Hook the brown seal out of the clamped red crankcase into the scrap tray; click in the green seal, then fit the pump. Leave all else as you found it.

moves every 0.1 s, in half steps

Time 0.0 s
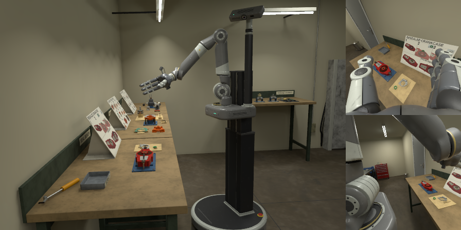C510 R462533717431530435436515575152t500408676i530590678m500590678r470590678e585449756

hold
B500500502
B500500506
B500500513
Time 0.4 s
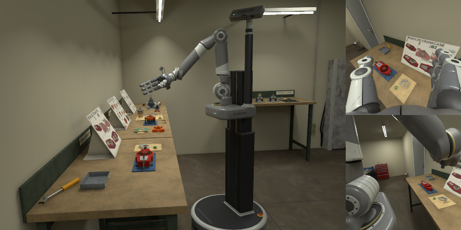C510 R462533715431530434435515574152t500408676i530590678m500590678r470590678e585449756

B500500520
B500500526
R501500499 B500500531
B500500537
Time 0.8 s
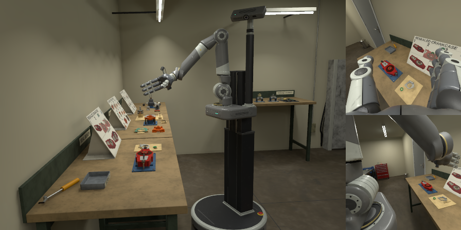C510 R467533703437530428429515569152t500408676i530590678m500590678r470590678e586449755

B500500543
B500500548
B500500553
R501500499 B500500558
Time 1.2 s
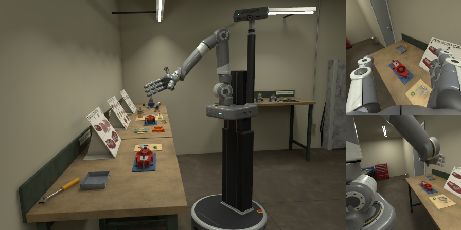C510 R476533686447530421420515558152t500408676i530590678m500590678r470590678e587449752

B500500562
B500500566
B500500570
R500500500 B500500574
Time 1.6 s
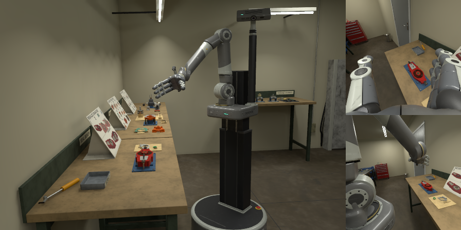C510 R497533659467530410409515538152t500408676i530590678m500590678r470590678e589449750

B500500576
B500500578
B500500580
B500500581
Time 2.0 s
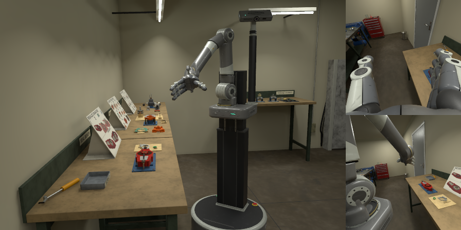C510 R525533636490530405402515515152t500408676i530590678m500590678r470590678e592449747

B500500582
B500500583
B500500583
B500500582
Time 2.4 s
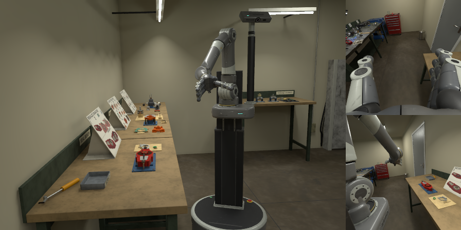C510 R559533620515530406402515490152t500408676i530590678m500590678r470590678e596449745

B500500581
B500500580
B500500578
B500500575
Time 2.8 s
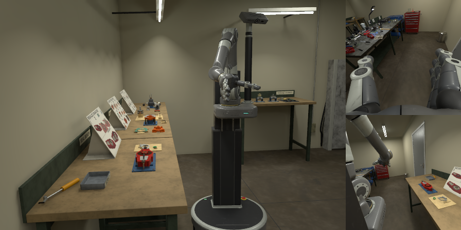C510 R595533614537530412407515466152t500408676i530590678m500590678r470590678e600449744

B500500572
B500500568
B500500564
B500500561
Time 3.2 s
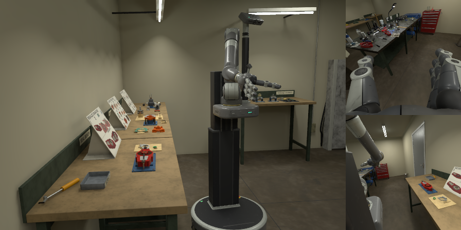C510 R625533616554530422416515447152t500408676i530590678m500590678r470590678e604449744

B500500557
B500500551
B500500546
R499500499 B500500541
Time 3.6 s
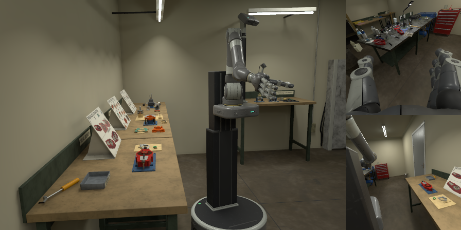C510 R645533621565530430424515436152t500408676i530590678m500590678r470590678e607449745

B500500535
B500500529
B500500523
R497500500 B500500517
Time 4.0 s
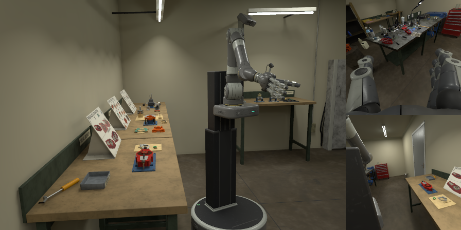C510 R659533626572530437431515429152t500408676i530590678m500590678r470590678e608449745

B500500511
hold
B503500497
B508500490
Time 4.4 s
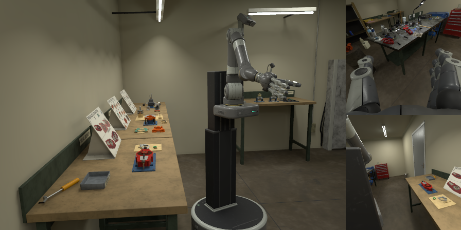C510 R660533626572530437432515428152t500408676i530590678m500590678r470590678e609449745

R500500497 B515500483
B521500476
R499500496 B527499469
B533499462
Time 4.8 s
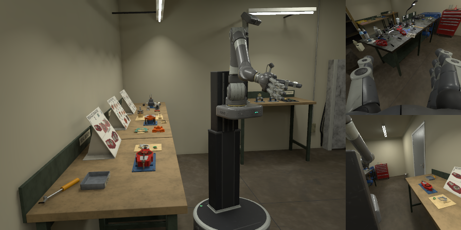C510 R653533612566530432426515434152t500408676i530590678m500590678r470590678e611449736

B538499458
R500502497 B543498452
B548498445
B553497442
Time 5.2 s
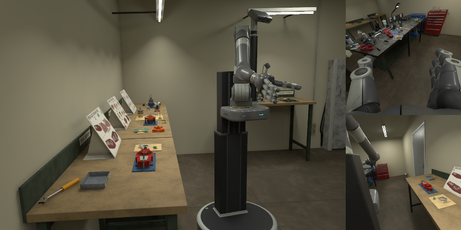C510 R639533590557530424418515445152t500408676i530590678m500590678r470590678e615449717

B557497437
R499500499 B561496434
B564496430
B566495427
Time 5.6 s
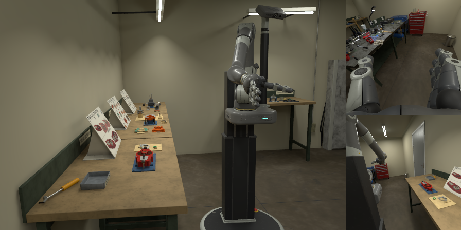C510 R609533558537530412407515465152t500408676i530590678m500590678r470590678e615449691

B568495424
R497500500 B570495424
B571495423
B571495422
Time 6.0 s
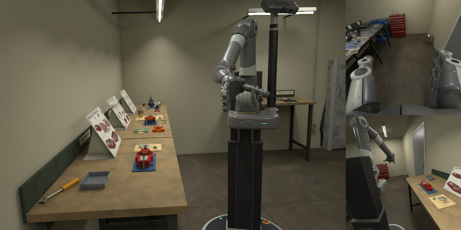C510 R570533532515530406402515489152t500408676i530590678m500590678r470590678e608449660

B571494422
B571494422
B569495426
B567495428
